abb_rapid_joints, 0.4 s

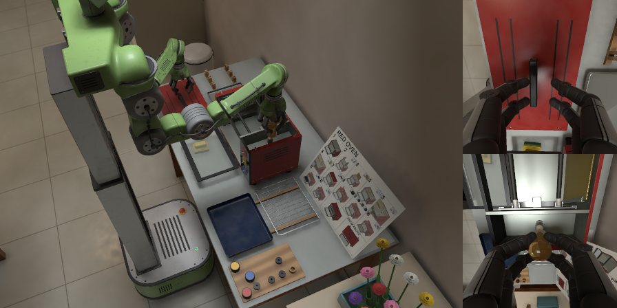R joints -3 -5 76 42 120 148 123, 534 -170 297, 0 0 -100, 100 1 0, 10, tips 19 -12 146, 18 14 146, -18 14 146, -18 -13 146. L joints 41 -8 9 100 135 128 -87, 326 411 95, 0 -1 -100, 100 0 0, 34, tips 19 25 147, 18 -25 147, -18 -25 146, -18 25 147. Torso joints 835. Base. Camera 30 -1133 1442, 21 60 -77, 93 -37 -5
T_ROB_R: MoveAbsJ [-3.3,-4.5,75.6,41.6,119.7,148.0,122.6], vmax, fine, tool0;
T_ROB_R: g_MoveTo 9.8;
T_ROB_R: Set_thumb [18.9,-11.8,145.9];
T_ROB_R: Set_index [18.4,14.0,145.7];
T_ROB_R: Set_middle [-18.4,14.1,145.8];
T_ROB_R: Set_ring [-18.4,-13.4,146.4];
T_ROB_L: MoveAbsJ [41.1,-7.7,9.3,100.5,134.6,127.8,-86.8], vmax, fine, tool0;
T_ROB_L: g_MoveTo 33.8;
T_ROB_L: Set_thumb [18.7,24.8,146.8];
T_ROB_L: Set_index [18.4,-24.9,146.7];
T_ROB_L: Set_middle [-18.4,-24.6,146.3];
T_ROB_L: Set_ring [-18.4,24.7,146.7];
Set_torso [835.1];
Set_base [0.0,0.0,0.0];

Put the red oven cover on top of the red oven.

T_ROB_R: MoveAbsJ [-4.6,-3.9,64.3,48.4,126.6,139.6,130.5], vmax, fine, tool0;
T_ROB_R: g_MoveTo 0.0;
T_ROB_R: Set_thumb [18.1,1.5,139.6];
T_ROB_R: Set_index [19.4,-7.0,135.7];
T_ROB_R: Set_middle [-17.4,-6.9,136.3];
T_ROB_R: Set_ring [-17.4,8.7,135.4];
T_ROB_L: MoveAbsJ [41.5,-9.5,6.7,96.6,142.0,115.2,-79.7], vmax, fine, tool0;
T_ROB_L: g_MoveTo 33.9;
T_ROB_L: Set_index [18.4,-24.7,146.7];
T_ROB_L: Set_middle [-18.4,-23.8,146.3];
Set_base [-0.1,-0.1,0.0];
